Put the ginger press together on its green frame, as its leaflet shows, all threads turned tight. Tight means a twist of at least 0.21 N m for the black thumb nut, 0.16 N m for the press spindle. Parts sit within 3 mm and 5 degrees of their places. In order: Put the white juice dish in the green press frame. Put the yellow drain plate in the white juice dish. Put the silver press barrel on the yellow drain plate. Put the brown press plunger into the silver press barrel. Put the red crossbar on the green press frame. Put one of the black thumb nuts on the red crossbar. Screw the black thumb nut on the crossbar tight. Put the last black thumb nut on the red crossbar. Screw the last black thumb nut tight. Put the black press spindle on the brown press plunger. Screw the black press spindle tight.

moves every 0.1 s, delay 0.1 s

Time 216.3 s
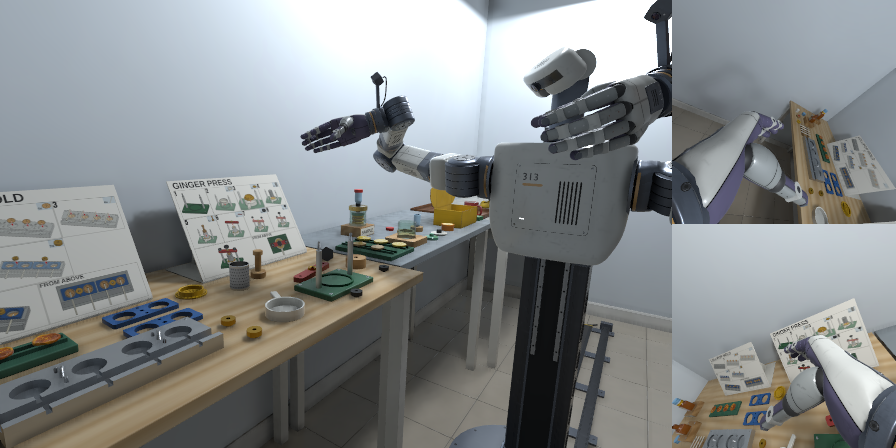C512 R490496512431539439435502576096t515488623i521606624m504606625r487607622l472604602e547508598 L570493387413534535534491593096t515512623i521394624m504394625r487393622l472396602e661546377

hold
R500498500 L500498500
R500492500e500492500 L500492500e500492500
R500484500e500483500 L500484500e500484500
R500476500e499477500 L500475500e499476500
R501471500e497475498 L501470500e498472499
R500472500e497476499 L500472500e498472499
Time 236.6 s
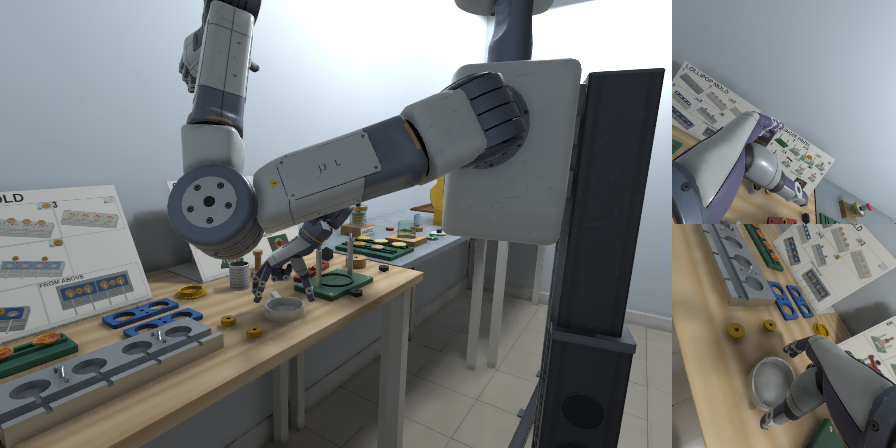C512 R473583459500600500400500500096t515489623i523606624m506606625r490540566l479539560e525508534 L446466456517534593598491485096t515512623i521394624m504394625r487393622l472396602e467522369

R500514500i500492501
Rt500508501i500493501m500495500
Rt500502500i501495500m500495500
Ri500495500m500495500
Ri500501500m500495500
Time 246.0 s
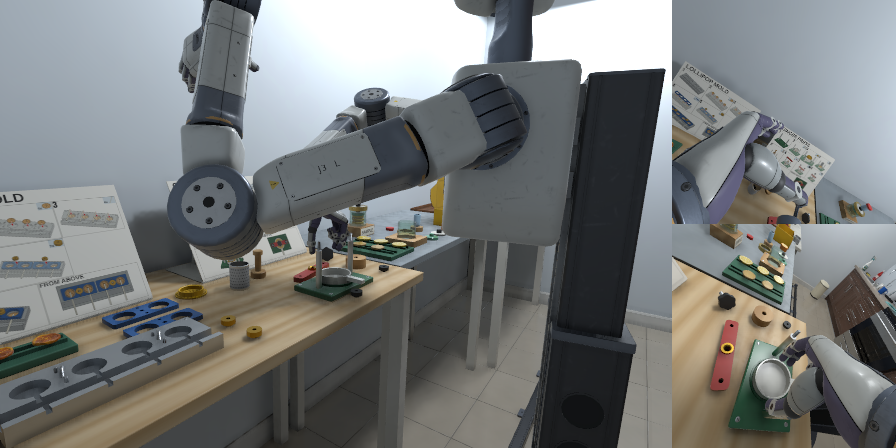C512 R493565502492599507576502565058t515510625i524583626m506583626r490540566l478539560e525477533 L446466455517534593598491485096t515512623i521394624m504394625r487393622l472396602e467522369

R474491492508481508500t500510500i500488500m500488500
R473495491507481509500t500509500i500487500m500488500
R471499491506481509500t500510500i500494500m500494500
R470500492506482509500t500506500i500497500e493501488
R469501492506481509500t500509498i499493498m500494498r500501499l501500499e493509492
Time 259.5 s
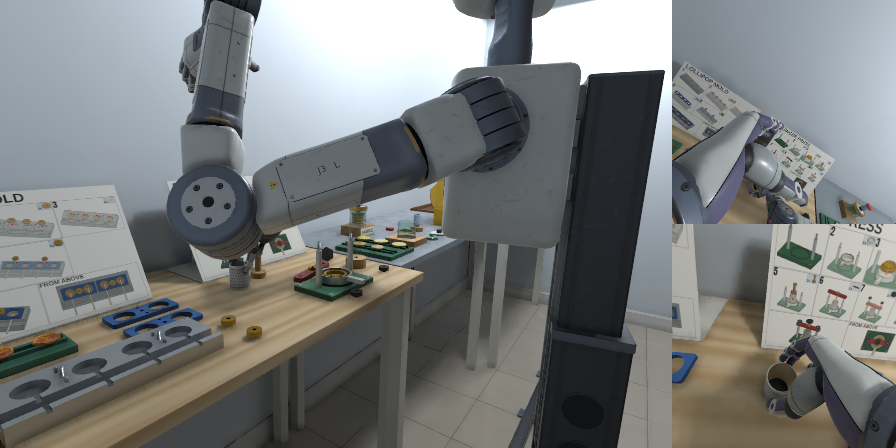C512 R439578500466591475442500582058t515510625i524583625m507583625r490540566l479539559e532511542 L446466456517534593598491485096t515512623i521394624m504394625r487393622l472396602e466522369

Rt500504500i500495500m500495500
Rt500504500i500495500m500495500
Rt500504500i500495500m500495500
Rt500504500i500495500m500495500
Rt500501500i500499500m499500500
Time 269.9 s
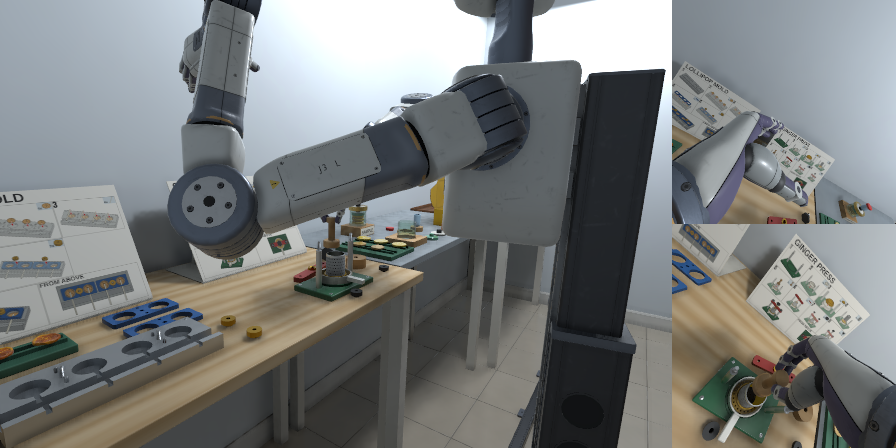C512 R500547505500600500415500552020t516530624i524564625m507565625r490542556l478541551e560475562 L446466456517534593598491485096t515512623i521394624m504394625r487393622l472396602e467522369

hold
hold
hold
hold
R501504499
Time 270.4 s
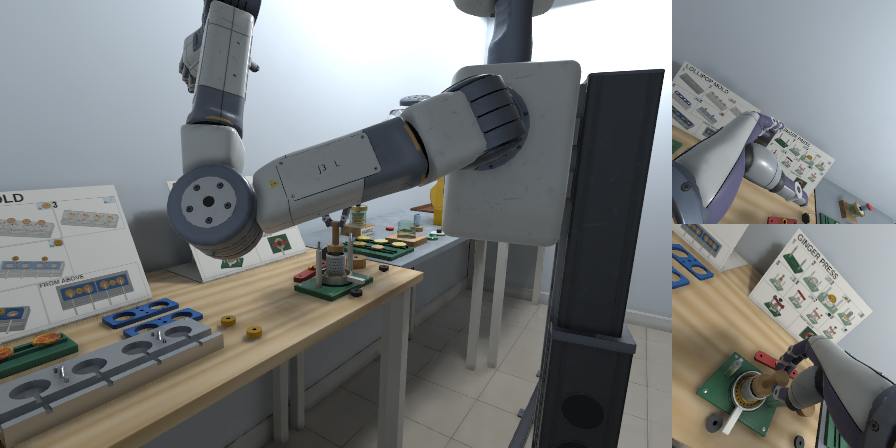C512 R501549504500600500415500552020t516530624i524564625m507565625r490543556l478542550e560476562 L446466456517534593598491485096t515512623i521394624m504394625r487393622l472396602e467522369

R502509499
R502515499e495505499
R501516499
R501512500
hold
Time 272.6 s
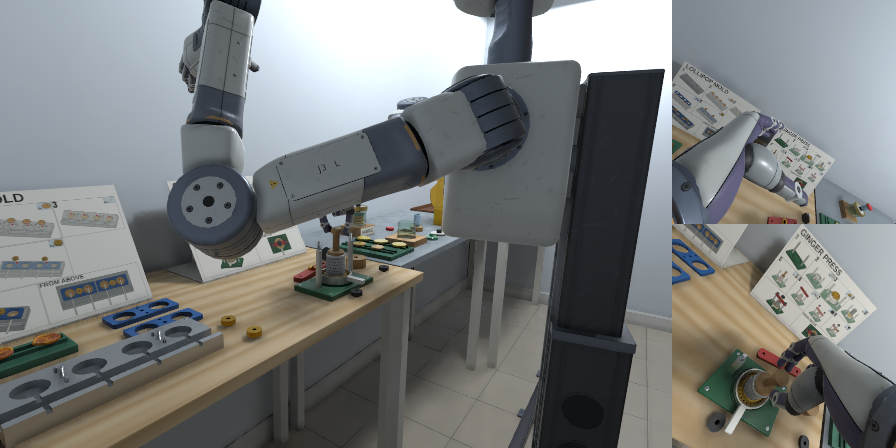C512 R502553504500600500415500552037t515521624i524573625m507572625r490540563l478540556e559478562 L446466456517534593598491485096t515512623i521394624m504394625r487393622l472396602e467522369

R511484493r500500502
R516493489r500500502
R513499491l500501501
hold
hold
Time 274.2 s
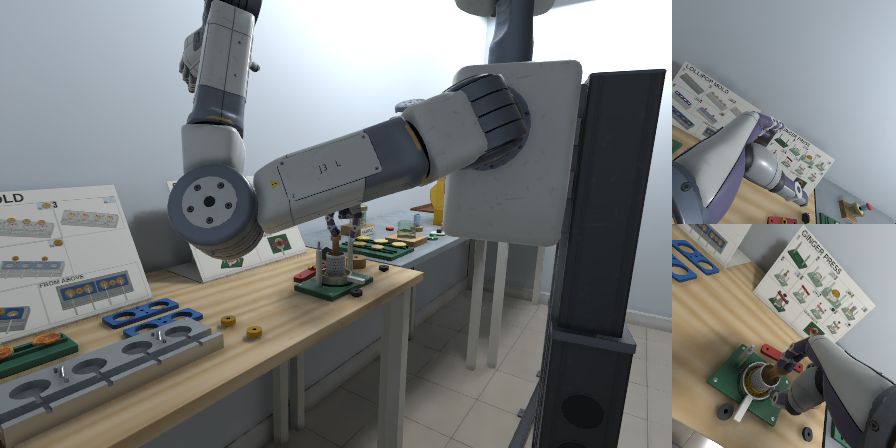C512 R506556501499600500415499552035t515521624i523572625m506571625r490541566l479539559e557480561 L446466455517534593598491485096t515512623i521394624m504394625r487393622l472396602e467522369

R501523500
R501523500e493510498
R501521500
R500516501i501501500
Rm500504501
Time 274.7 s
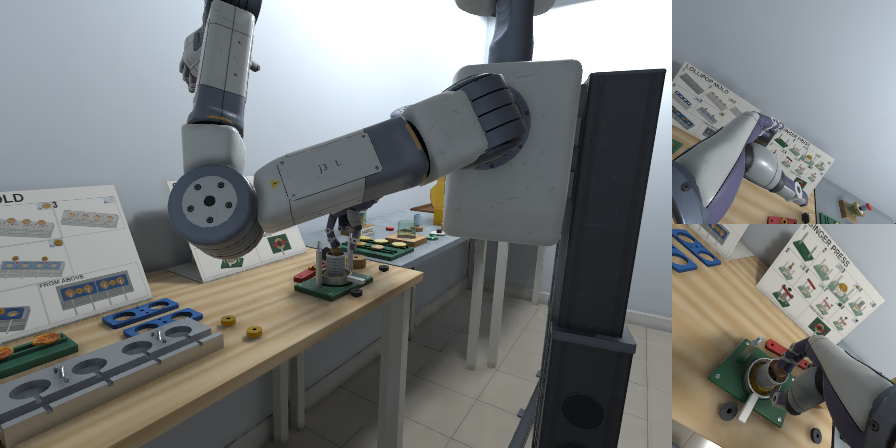C512 R506563501499600500415499552035t515521624i523572625m506571625r490541566l479539559e554484561 L446466455517534593598491485096t515512623i521394624m504394625r487393622l472396602e467522369

Ri501502501m501505502
Ri501503501
Rm501506502
R500502502498500498500t500493500i501511501m500514502
R498491506496499499500i501513501m500516502
R492485514493499502500i501512500m500515501
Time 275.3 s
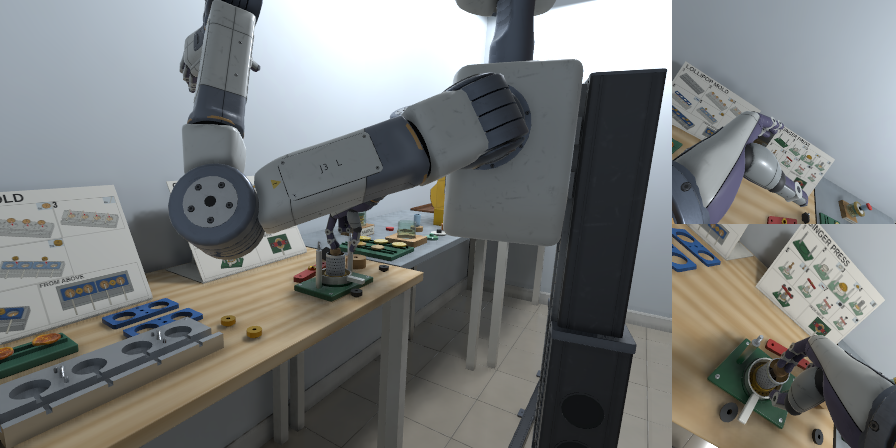C512 R506564501498600500415499552039t515520624i524573625m506573625r490541566l479539559e555485561 L446466455517534593598491485096t515512623i521394624m504394625r487393622l472396602e467522369

R485485524488498506500i500501500m500503500
R482491532485498508500i499496499m500495499
R480496537483497510500m500493499
R477502539486497509500
R474509541490497506500
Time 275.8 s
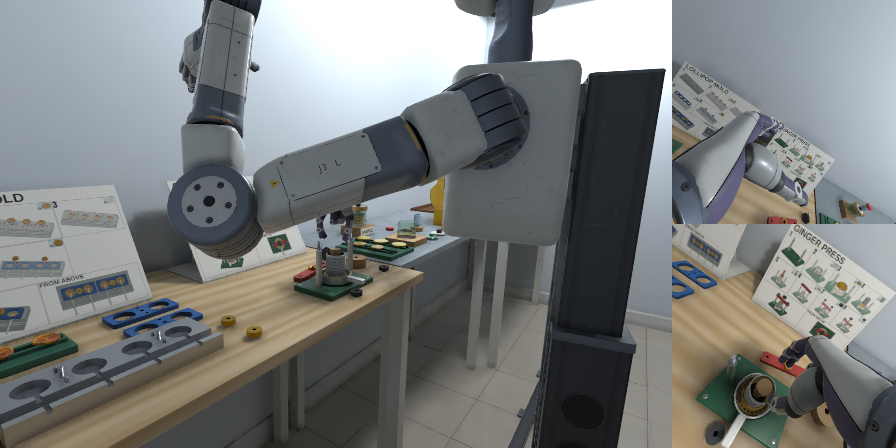C512 R499559511490598481413501550052t515514624i524580625m506581625r490541566l479539559e577485569 L446466455517534593598491485096t515512623i521394624m504394625r487393622l472396602e467522369

R474520538497497502500e505505501
R478534530504497499500e484507498
R483542522509497496500
R485544517510497496500e474518497
R489538513507498496500e481522497 Le500501500
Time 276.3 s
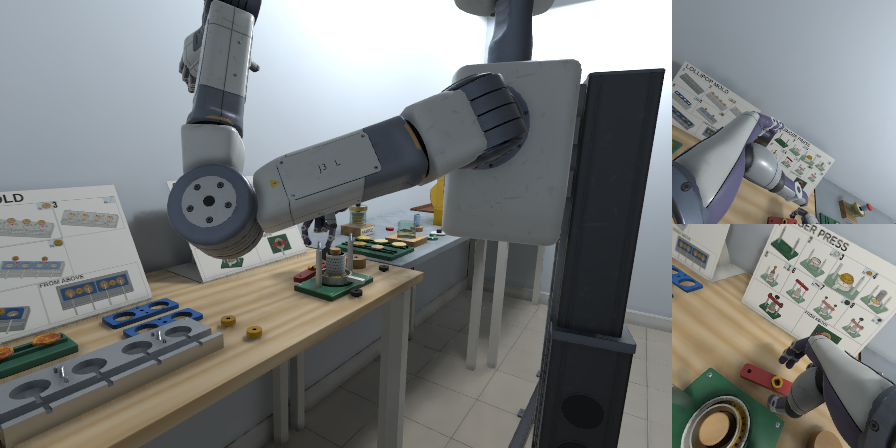C512 R487572528490597479410501544051t515514624i523579625m506580625r490541566l479539559e576491569 L446466455517534593598491485096t515512623i521394624m504394625r487393622l472396602e467522369

R494531507504499498500
R498520502
hold
R500502499
hold
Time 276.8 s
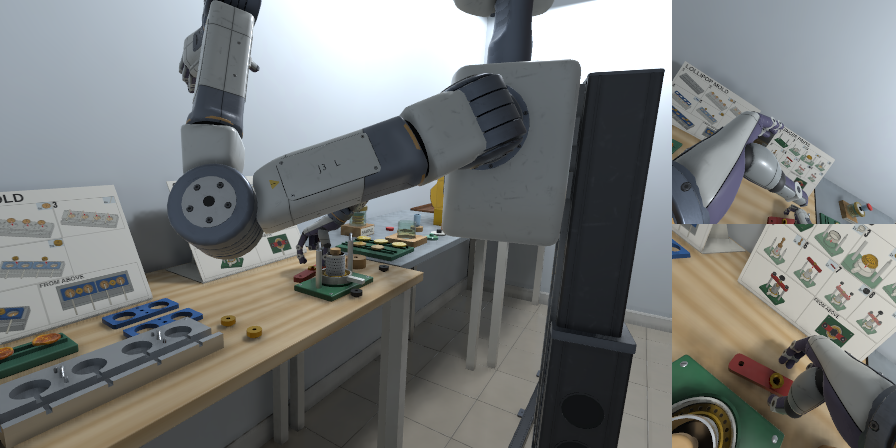C512 R485583531493598484410501543051t515514624i523579625m506580625r490541566l479539559e572496568 L446466456517534593598491485096t515512623i521394624m504394625r487393622l472396602e467522369

hold
hold
R499506500
R499512499
R499516499
R498515499
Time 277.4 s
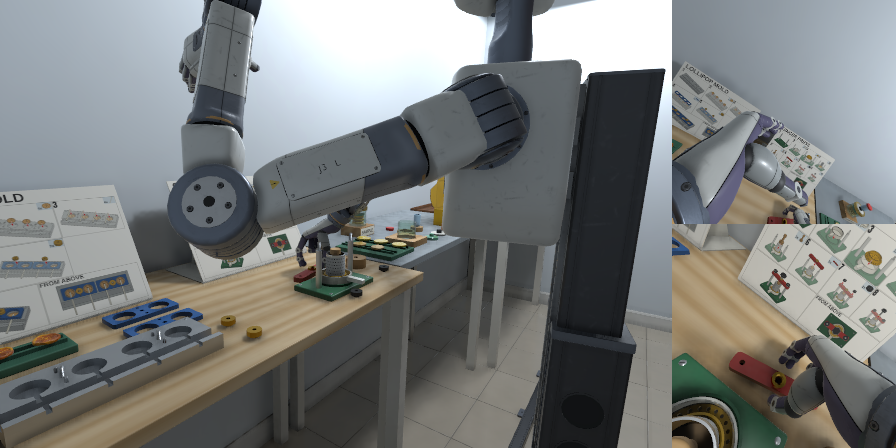C512 R485586530493598484410501543051t515514624i523579625m506580625r490541566l479539559e572498568 L446466455517534593598491485096t515512623i521394624m504394625r487393622l472396602e467522369

R498509499
R499504500
hold
Rt500504500i500496500m500495500
hold
Rt500504500i500495500m500495500
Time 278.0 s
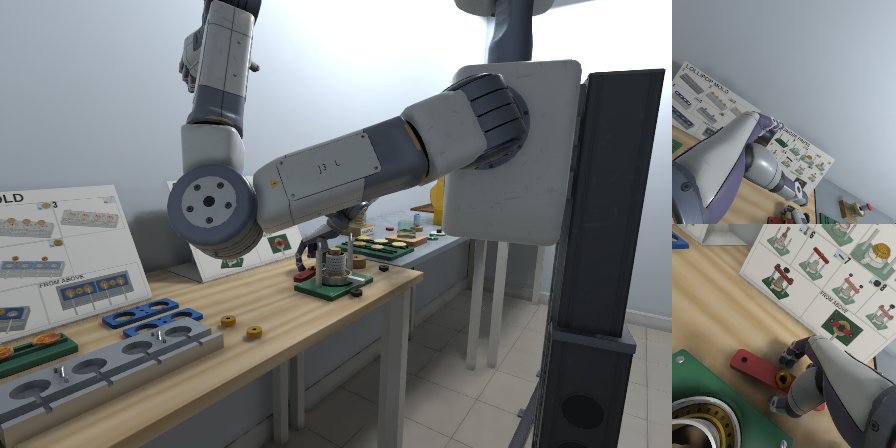C512 R484589530493598484410500543049t515515624i523579625m506578625r490541566l479539559e570500567 L446466455517534593598491485096t515512623i521394624m504394625r487393622l472396602e467522369

Rt500504500i500496500m500496500
Rt500504500i500496500m500496500
Rt500504500i500496500m500496500
Rt500504500i500496500m500496500
Rt500504500i500496500m500496500
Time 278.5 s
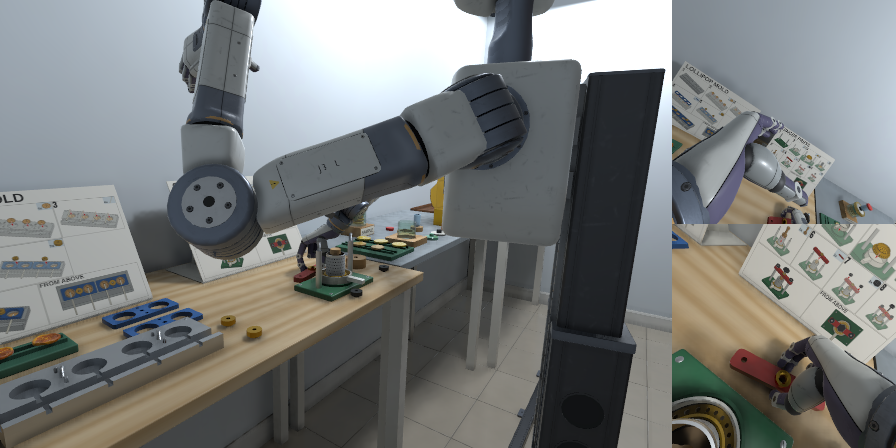C512 R484589530493598484410501543035t515521624i523571625m506571625r490541566l479539559e570500567 L446466456517534593598491485096t515512623i521394624m504394625r487393622l472396602e467522369

Rt500504500i500496500m500496500
Rt500499500i500496500m500501500
Rt500505499i500499500m500498499
Rt501514497i499496499m500494498r500500498l500500498
Rt502524493i499492497m499490496r500500497
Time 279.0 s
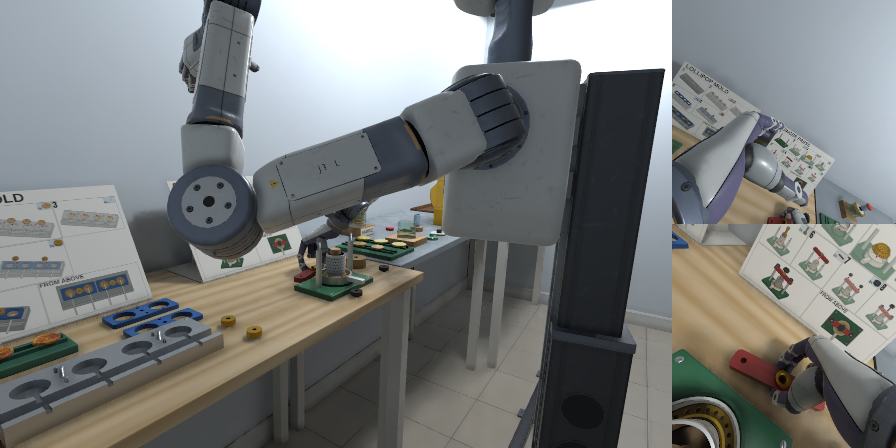C512 R484589530493598484410501543029t515524624i524568625m507568625r490541566l479539559e570500567 L446466456517534593598491485096t515512623i521394624m504394625r487393622l472396602e467522369

Rt502524493i499489497m499489496r500500497l501500497
R500497500t502524493i499488497m499488496r500500497
R500485500t502523493r500500497l501501498
R501469499r500500497l500500498
R503454494500502500500r500500497l500500498
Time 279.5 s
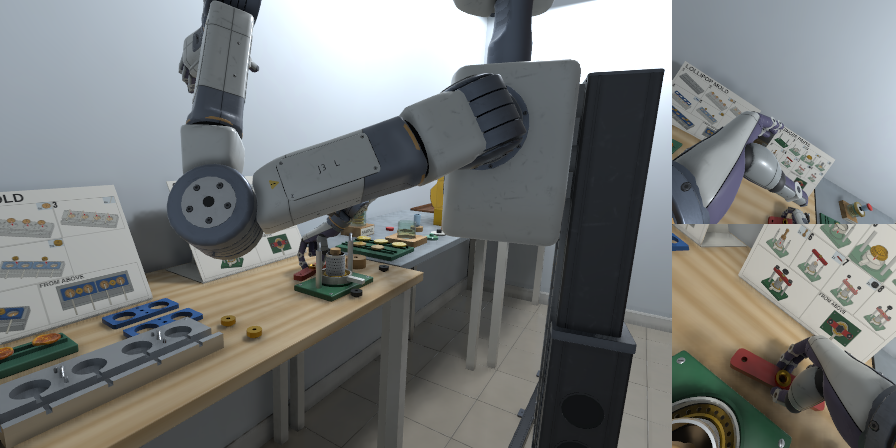C512 R484584530493598484410501543027t515526624i524567625m506567625r490541561l479540555e572498568 L446466456517534593598491485096t515512623i521394624m504394625r487393622l472396602e467522369

R507445489500504500500e510473502 Le500500501
R509441485500506500500r500501497l500501498e509471501
R512442482500507500500
R517450474500508499500
R522459465500508499500r499501499l500501499
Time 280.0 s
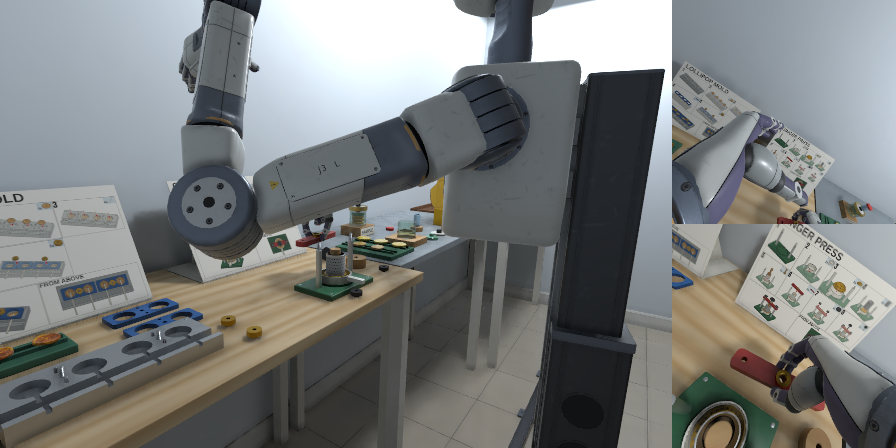C512 R488560524491598484414500551027t515526624i524567625m506567625r490541557l479541552e576487569 L446466455517534593598491485096t515512623i521394624m504394625r487393622l472396602e467522369

R527473456500507499500
R528486454500507500500
R522500464500505500500e476498494
R514509478e481502494
R506510491
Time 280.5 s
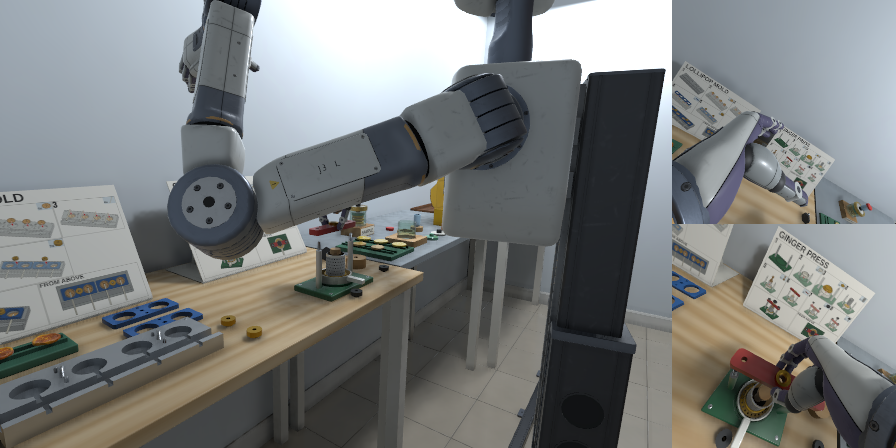C512 R500552506489598486420500560027t515526624i524567625m506567625r490542557l478542552e570483567 L446466455517534593598491485096t515512623i521394624m504394625r487393622l472396602e467522369

hold
hold
hold
R500499499
hold
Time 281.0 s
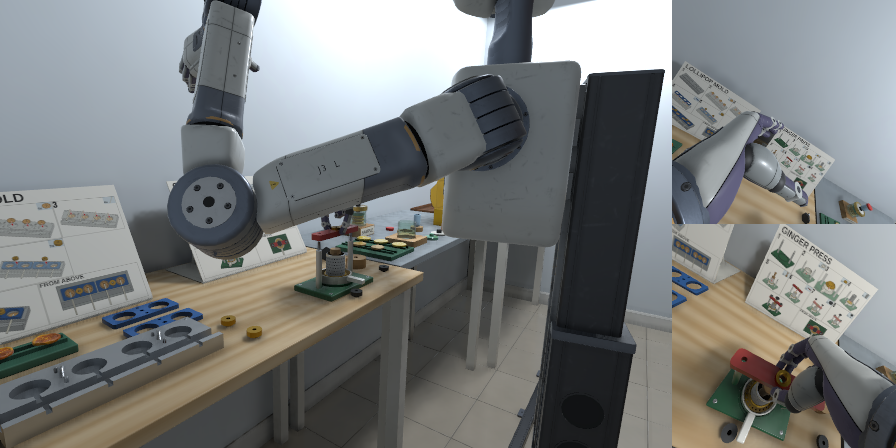C512 R501554505490598486420500560027t515526624i524567625m506567625r490542557l478542552e567484566 L446466456517534593598491485096t515512623i521394624m504394625r487393622l472396602e467522369

hold
hold
R500502499500501500500
R500504499501501500500
R500508499
R500509499
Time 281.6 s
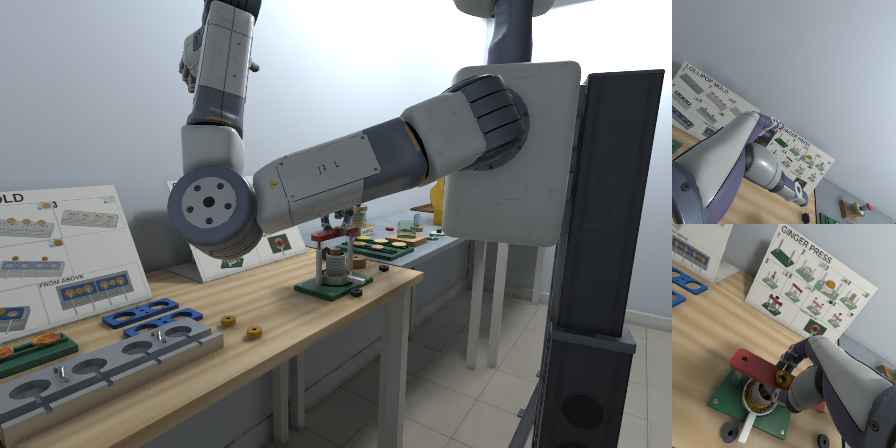C512 R501555505490598486420500560027t515526624i524567625m506567625r490542557l478542552e566484566 L446466456517534593598491485096t515512623i521394624m504394625r487393622l472396602e467522369

R500507500
hold
hold
hold
hold
R500507500
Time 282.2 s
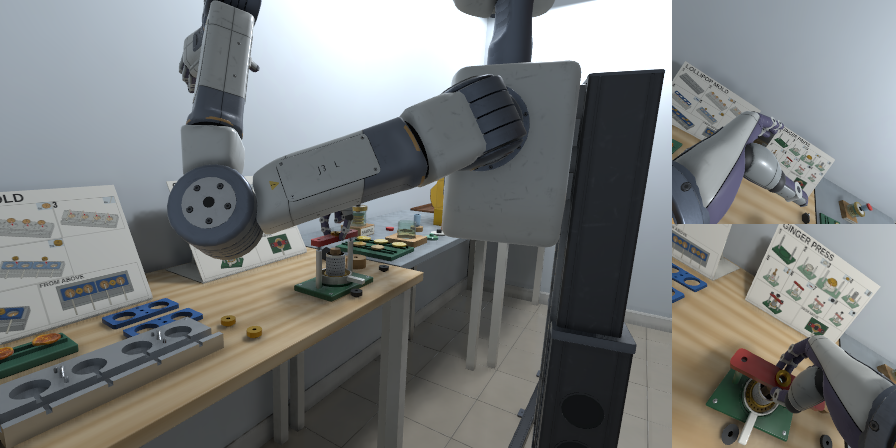C512 R501557505490599486420500560027t515526624i524567625m506567625r490542557l478542552e565486566 L446466456517534593598491485096t515512623i521394624m504394625r487393622l472396602e467522369

R500513500
R501512500
R500505500
hold
hold
R500501500t500512497i499494498m500494498
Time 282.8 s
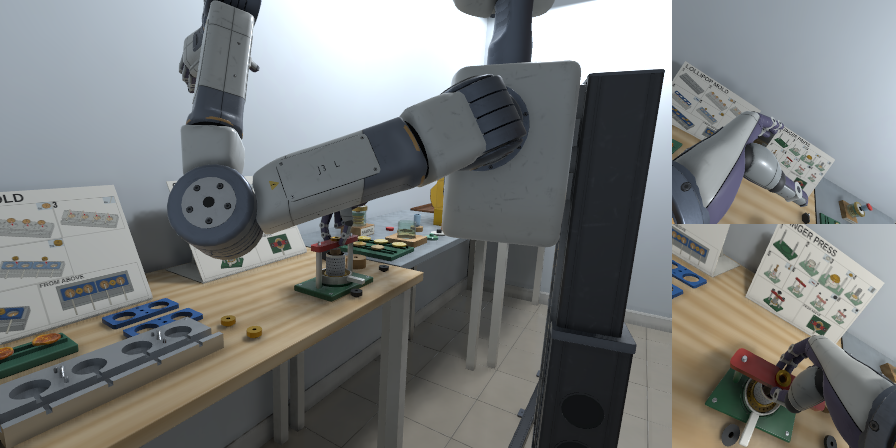C512 R501561505490599486420500560027t515526624i524567625m506567625r490542557l478542552e565488565 L446466456517534593598491485096t515512623i521394624m504394625r487393622l472396602e467522369

Rt500499500i500499500m500499500
Rt500498500i500502500m500502500
Rt500497500i500504500m500504500
Rt500494500i500508500m500508500r500500502l500499501
Ri500506500m500506500r500500504l501498503
Rt500497500r500499503l500499502
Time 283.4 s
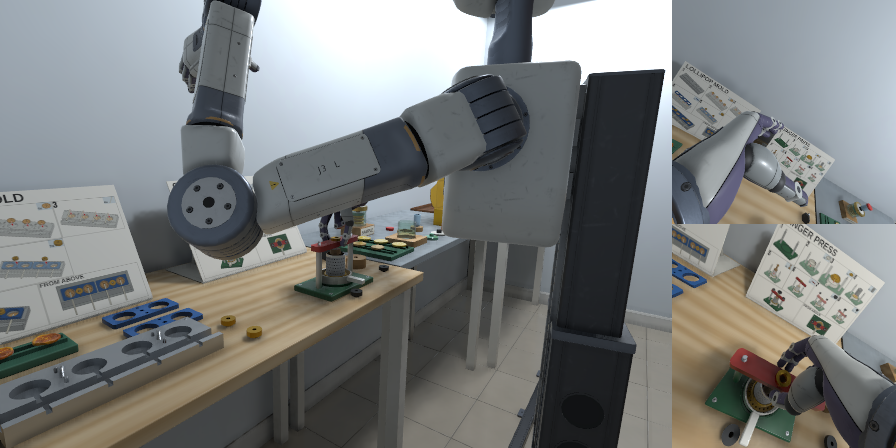C512 R501561505490599486420500560039t515520624i524574625m506574625r490542558l478541552e565488565 L446466456517534593598491485096t515512623i521394624m504394625r487393622l472396602e467522369

Rr500498506l501499505
Rr500499505
Rr500500505l501499504
Rr500500502l500500502
Rr500500501
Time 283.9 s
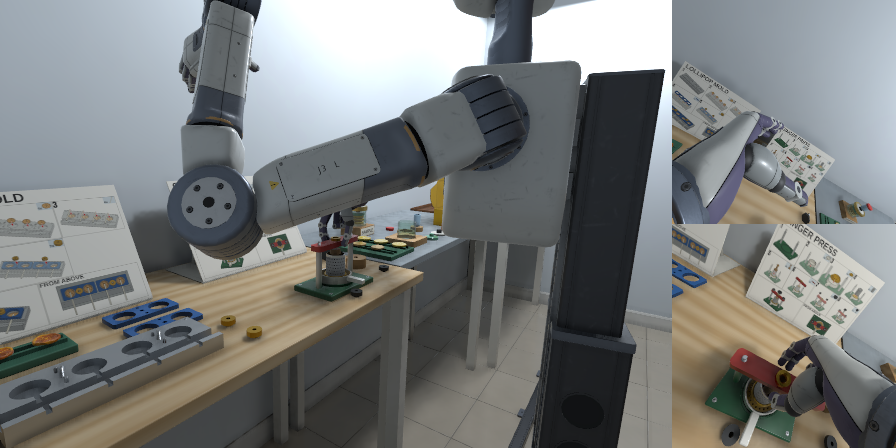C512 R501561505490599486420500560043t515518624i524575625m506575625r490540566l479539559e564488565 L446466456517534593598491485096t515512623i521394624m504394625r487393622l472396602e467522369

Rl500500501
hold
R500496500e499494500 L500496500e501495499
R500488500e499487500 L500488500e501488499
R500479499e499478500 L500479500e501479499
R501473499e500474500 L501474500e499474500
R501470500e501472500 L500470500e498471501
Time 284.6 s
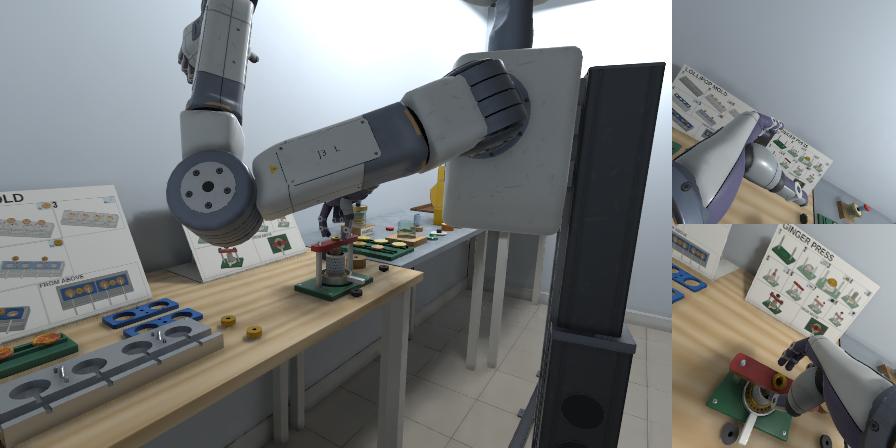C512 R501556505490599486420500560043t515518624i524575625m506575625r490540566l478539560e564484565 L446460456517534593598491485096t515512623i521394624m504394625r487393622l472396602e467518369

R500472500e501474500 L500472500e498472501
R499476500e501476500 L500475500e499476501
R499479500e500479500 L500480500e500480500
R500480500e500480500 L500480500e501480500
R500479500e500478500 L500479500e501479499
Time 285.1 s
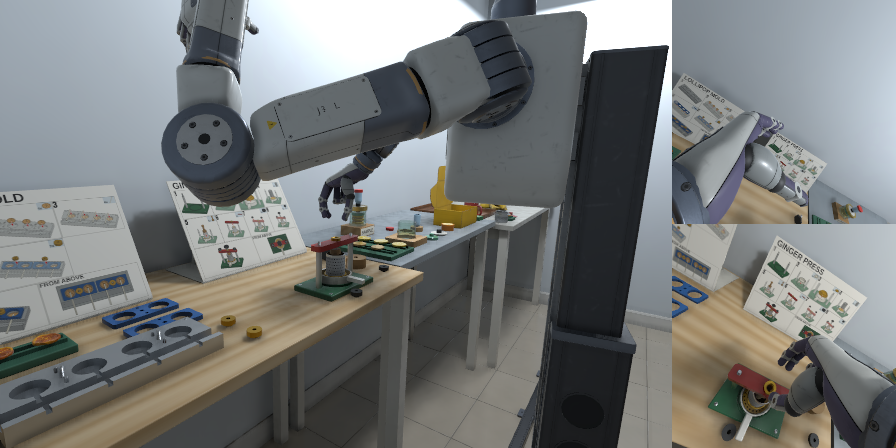C512 R501543504490599486420500560043t515518624i524575625m506575625r490540566l478539560e565472565 L446448456517534593598491485096t515512623i521394624m504394625r487393622l472396602e466505369

R500481500e499479500 L500481500e502480498
R500488500e499485500 L500488500e502487498
R500495500
hold
hold
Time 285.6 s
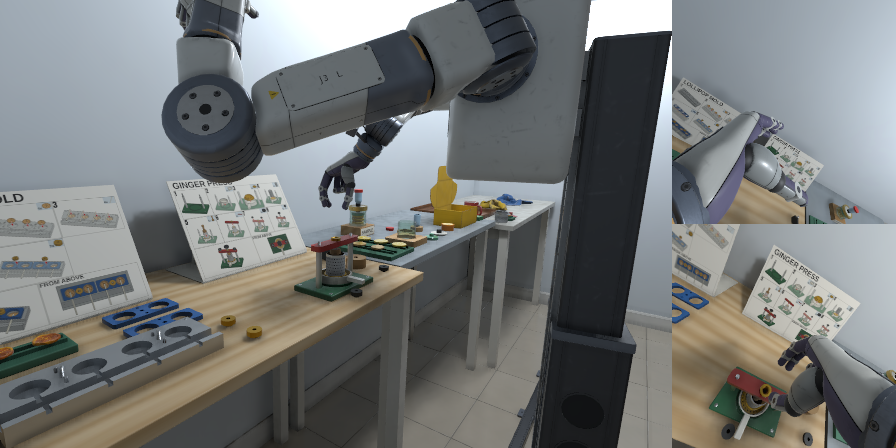C512 R501537504490599486420500560043t515518624i524575625m506575625r490540566l478539560e564464565 L446442456517534593598491485096t515512623i521394624m504394625r487393622l472396602e467498369

hold
hold
R512511510499505501500t500497500i500503500m500503500
R524522522497510502500
R535533532496514503500t500498500
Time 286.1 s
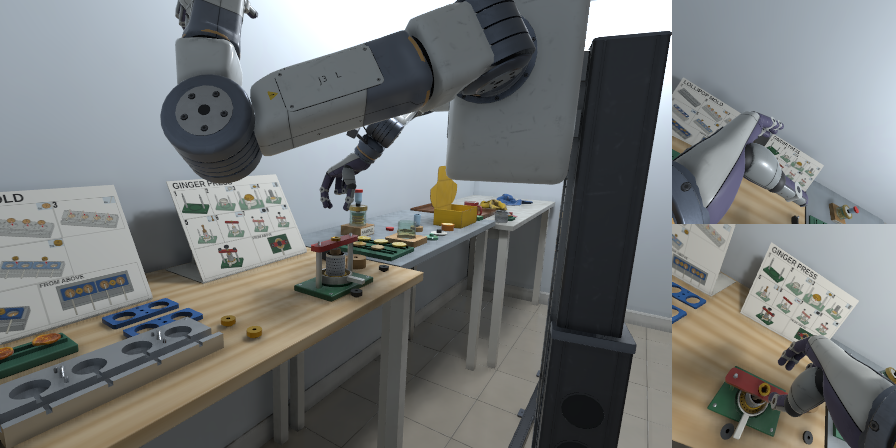C512 R503539506489598486422500563046t515517624i524577625m506577625r490540566l478539560e565464566 L446442455517534593598491485096t515512623i521394624m504394625r487393622l472396602e467498369

R537533533496515504500
R531527526498512503500
R520518517499509501500
R513513511500506500500
R511512510500506499500
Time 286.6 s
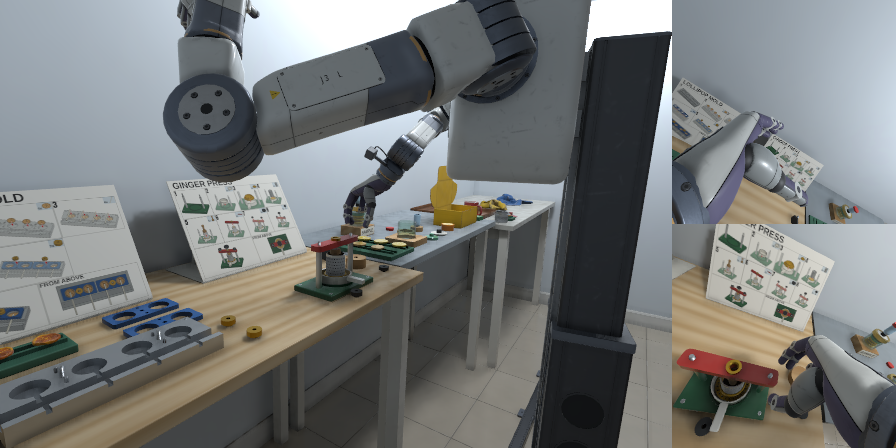C512 R516552519482597484436500577048t515516624i524578625m506578625r490540566l478539560e585474570 L446442456517534593598491485096t515512623i521394624m504394625r487393622l472396602e467498369

R511512509500505499500e499493500
R512512510500505499500e478471499 Le500499500
R518518518502509496500e465463496
R526528528504513493500e480484497
R532538531506516490500e496512500 Le500499499
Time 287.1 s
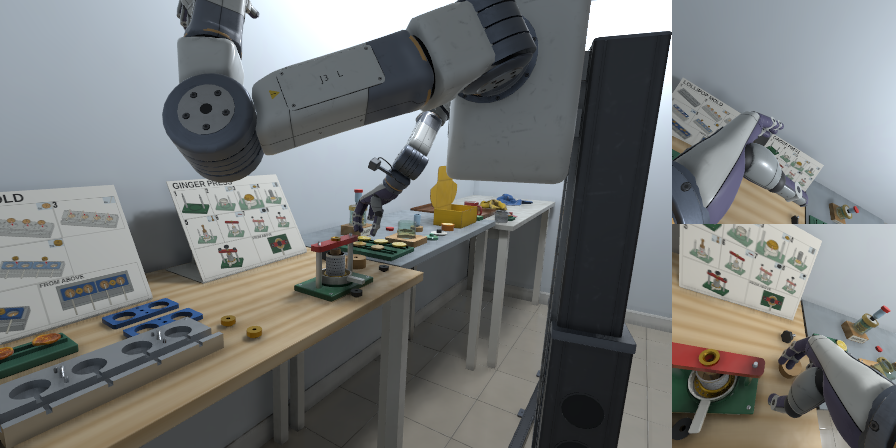C512 R523559526483598488446501584048t515516624i524578625m506578625r490540566l478539560e581467570 L446442456517534593598491485096t515512623i521394624m504394625r487393622l472396602e467498369

R534544530506516488500e509532501
R530542525506514488500e508536500
R522537520505511490500e507534498
R513532512503507493500e504529497
R506528506e503525496
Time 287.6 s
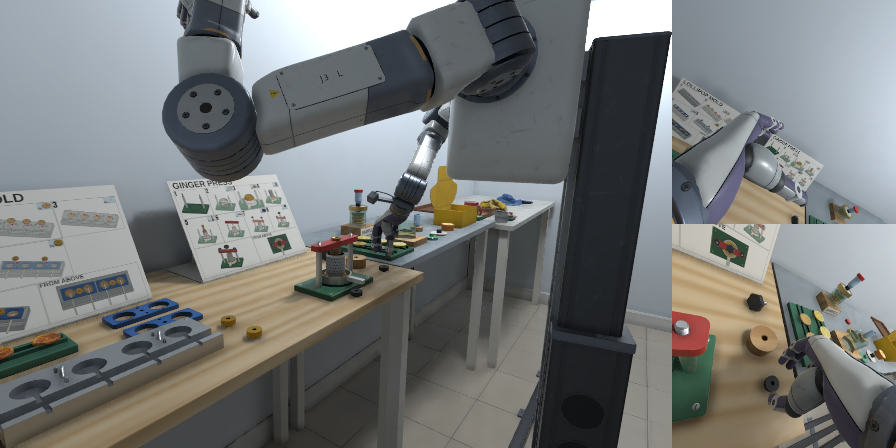C512 R537580539500600499467501594048t515516624i524578625m506578625r490540566l478539560e583481569 L446442456517534593598491485096t515512623i521394624m504394625r487393622l472396602e467498368

R502519501e502517497
Re501509498
hold
hold
hold
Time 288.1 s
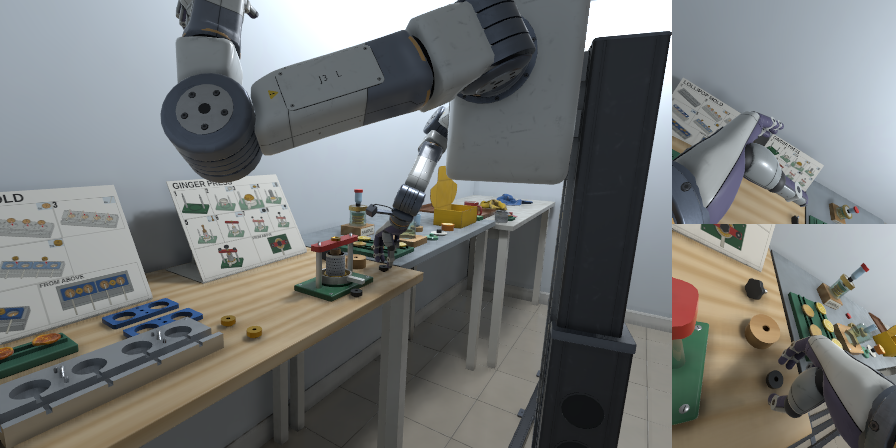C512 R538585539501600499468501595048t515516624i524578625m506578625r490540566l478539560e583486569 L446442456517534593598491485096t515512623i521394624m504394625r487393622l472396602e467498368

hold
R498508500
R498514501t500506500i500495500m500495500
R498513501
Rt500505500i500495500m500495500
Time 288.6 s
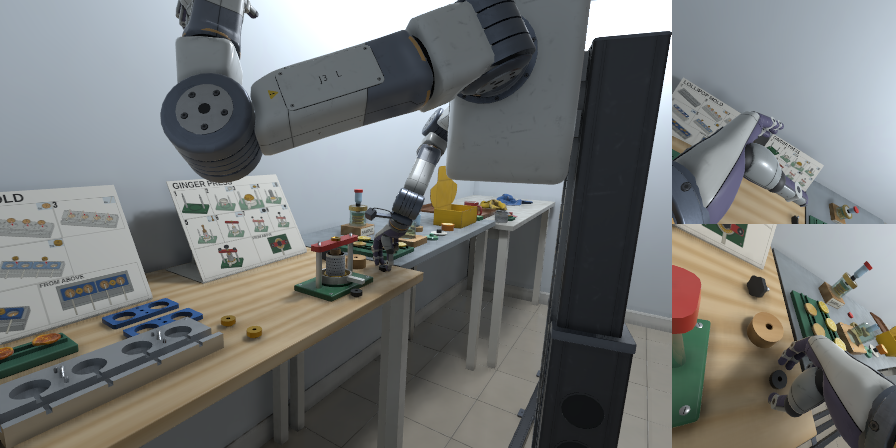C512 R537588540501600500467501595042t515518624i524575625m506576625r490540566l478539560e582487568 L446442456517534593598491485096t515512623i521394624m504394625r487393622l472396602e467498368

Rt500504500i500496500m500495500
Rt500504500i500496500m500496500
Rt500504500i500496500m500496500
Rt500504500i500496500m500496500
Rt500504500i500496500m500496500
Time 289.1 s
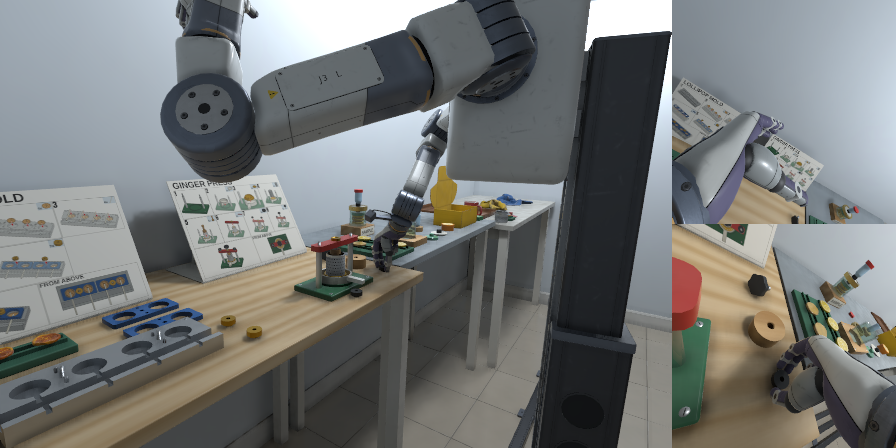C512 R537589540500600499467501595028t515525624i524568625m506568625r490540566l478539560e581488568 L446442456517534593598491485096t515512623i521394624m504394625r487393622l472396602e467498368

Rt500505500i500496500m500495500
Rt500499500i500496500m500501500
Rt500499500i500495500m500501500
Rt500510497i500498499m500496498l500500499
Rt501519495i499496498m500492497r500500497l501500497
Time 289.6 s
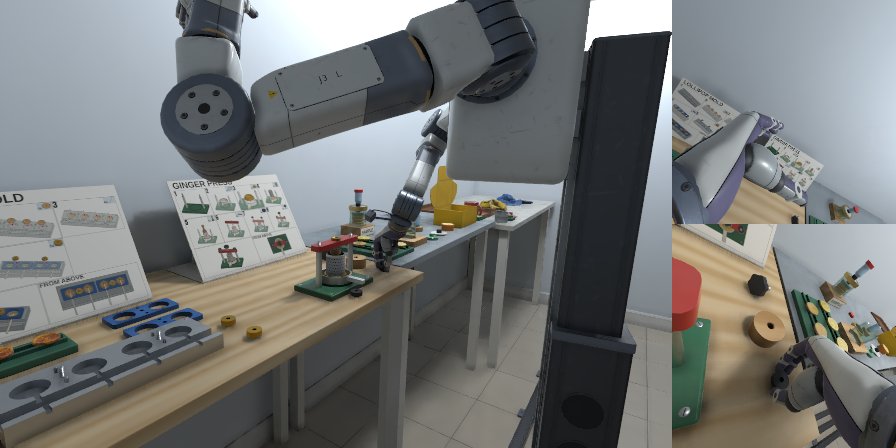C512 R537589540500600499467501595026t515525625i524564626m506567625r490540566l478539560e581488568 L446442456517534593598491485096t515512623i521394624m504394625r487393622l472396602e467498368

Rt501513497i499498499m500495499
R500498500t501513497i499494498m500493498r500500497l501501497
R500485499t502514496i499493498m500492497r500500497l501501497e511496502
R498470498500497500500t502515496i499492498m500491497e520489504
R495462496500491500500r500500497l500500498e521482505
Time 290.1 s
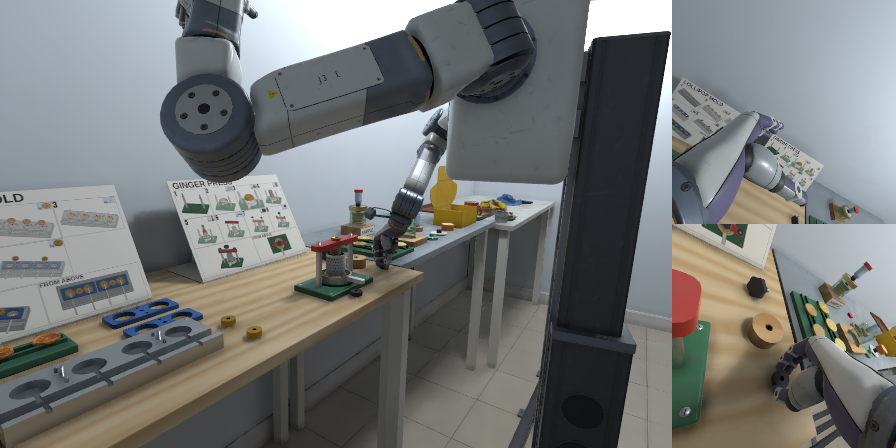C512 R537585539501600499467501594022t515528624i524565625m506566625r490540561l479540555e583487568 L446442456517534593598491485096t515512623i521394624m504394625r487393622l472396602e467498368

R491463493500484500500l500500498e510475504
R488467491500480500500t501516496r500501497l500500498e494463504
R486468491500478500500e485454503
R486470491500478500500r500501498l500501499e493461500
R486473489500479500500e510476502
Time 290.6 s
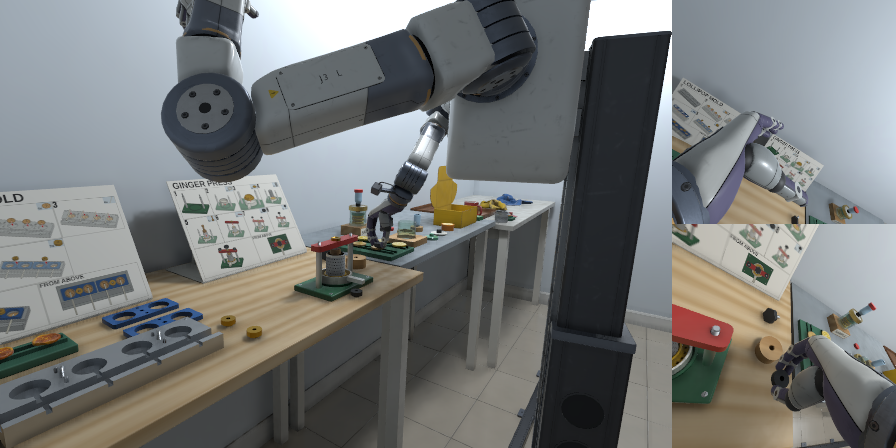C512 R532567535501600500439501579022t515528624i524565625m506566625r490541557l479540552e584469570 L446442456517534593598491485096t515512623i521394624m504394625r487393622l472396602e467498368

R485475487500479500500e521493502
R484478486500478500500r500501499l500501499e521500501
R481481485500478500500e516503501
R477484483499478501500e509505500
R475486481499478500500e503506501
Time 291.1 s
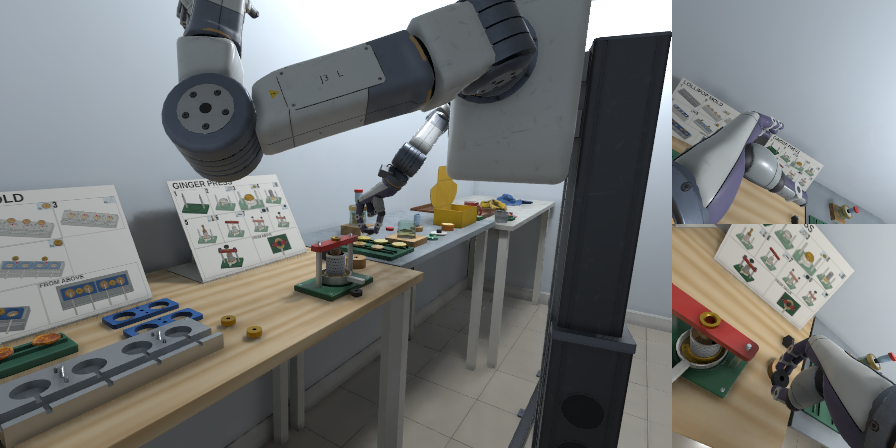C512 R524558529501600500417501555022t515528624i524565625m506566625r490542556l478542551e591468571 L446442456517534593598491485096t515512623i521394624m504394625r487393622l472396602e467498368

R475487481500478500500t501517495m500491497r499501499e497506501
R475487481500479500500t501516496e495506500 Le500500500
R477489482500480501500e494507500
R482497486499484501500e493505500
R488506491499486501500e496508499
